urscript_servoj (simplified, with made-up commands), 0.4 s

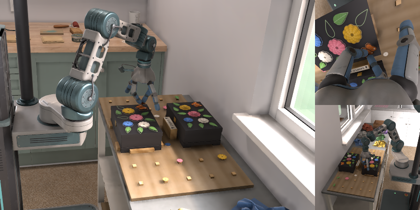R joints 65 -104 20 102 -1 59 14, 428 93 140, -1 0 -100, 90 43 0, 3, tips 0 -11 157, 109 0 150, 0 11 156, -109 0 150. Torso joints 534. Base. Camera 45 -1431 837, 26 87 -42, 96 -26 7
servoj([1.1353, -1.8146, 0.3426, 1.7778, -0.0105, 1.0233, 0.2415])
rq_move(250)
set_thumb([0.000, -0.011, 0.157])
set_index([0.109, 0.000, 0.150])
set_middle([0.000, 0.011, 0.156])
set_ring([-0.109, 0.000, 0.150])
set_torso([0.534])
set_base([0.000, 0.000, 0.0000])

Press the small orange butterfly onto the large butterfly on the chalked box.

servoj([1.1323, -1.8199, 0.3631, 1.7923, 0.0043, 0.9852, 0.2377])
rq_move(255)
set_thumb([0.000, -0.009, 0.156])
set_index([0.108, 0.000, 0.149])
set_middle([0.000, 0.009, 0.155])
set_ring([-0.108, 0.000, 0.150])
set_base([0.000, 0.000, -0.0002])
